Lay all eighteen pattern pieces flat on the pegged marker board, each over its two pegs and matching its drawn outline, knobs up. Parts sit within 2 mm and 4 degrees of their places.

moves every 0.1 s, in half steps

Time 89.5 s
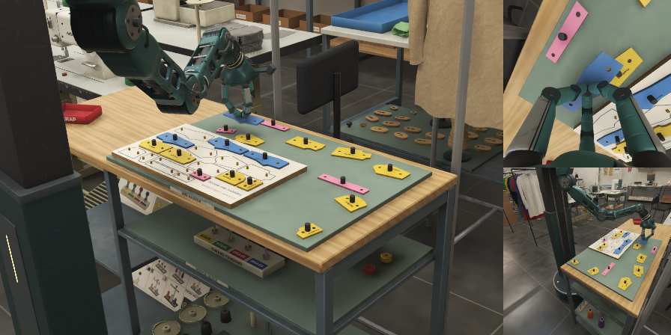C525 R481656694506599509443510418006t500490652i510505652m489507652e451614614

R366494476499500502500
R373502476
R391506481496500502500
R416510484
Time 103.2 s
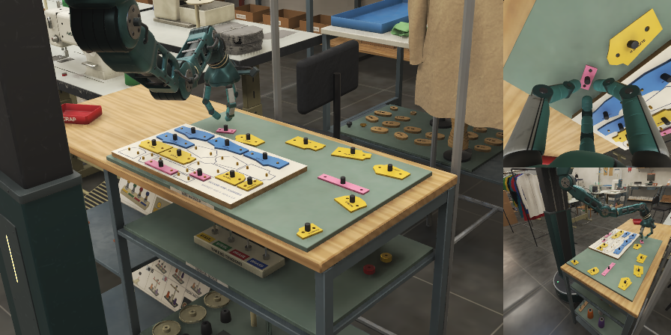C525 R471659699500600500448500415024t500479653i517510652m483510652e447608620

R500514500500498500500
R501522498
R501526498t500504500i498499500m502499500
R501528498t500506500i496498500m504498500
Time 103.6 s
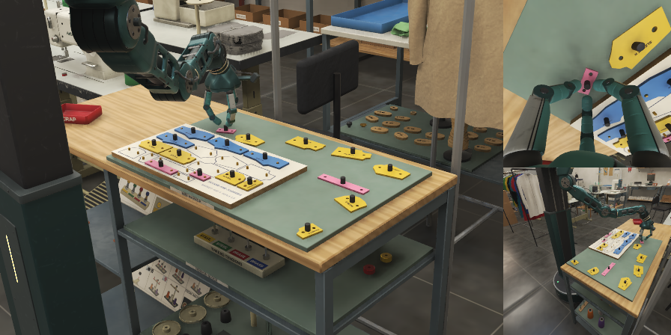C525 R472664699500600500449500414021t500482653i517510652m484509653e447608620

R500524500t500506500i496498500m504497500
R500518500t500506500i496497500m505497500
R500510500t500506500i495497500m505497500
Rt500506500m505497500
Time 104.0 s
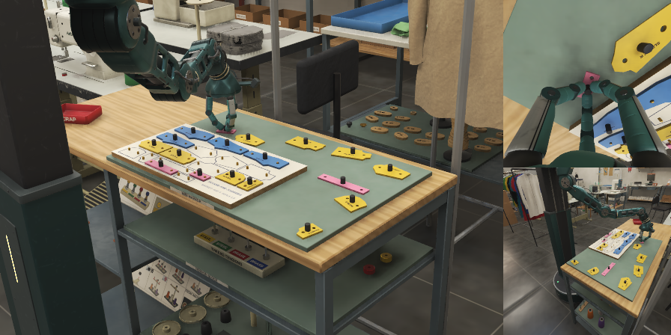C525 R472667699500600500449500414009t500489653i512507653m489507653e447608620

Rt500502499i498499499m502499499
Rt500507496i492495495m508495495
Rt500512493i485492491m515492490
Rt500514492i482490489m518490488
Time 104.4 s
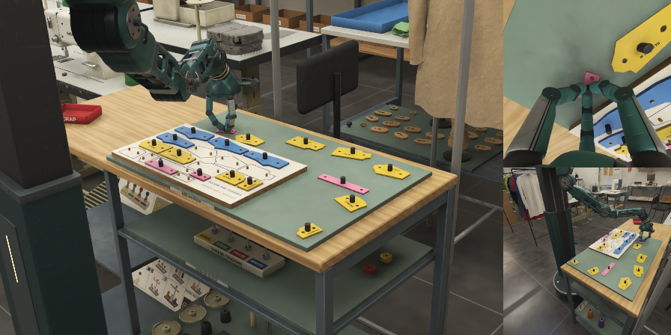C525 R472667699500600500449500414007t500490652i511506652m490506652e447609620

R500494500
R500488500i483490489
R500480500
R500474500
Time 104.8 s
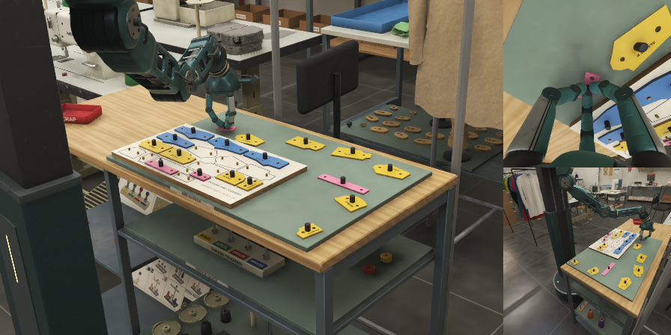C525 R472664699500600500449500414006t500490652i511506652m490506652e447609620

R498470496
R496470486
R488470461500506500500
R483470433500512500500
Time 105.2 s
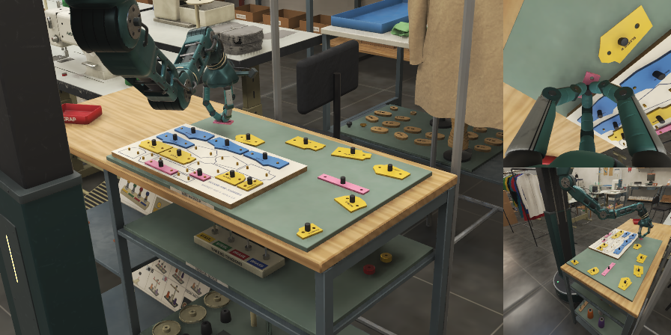C525 R470658693500600500446500416006t500490652i511506652m490506652e446613617

R475480406500514500500
R468492386500518500500
R464500378497520500500
R464502372497520500500
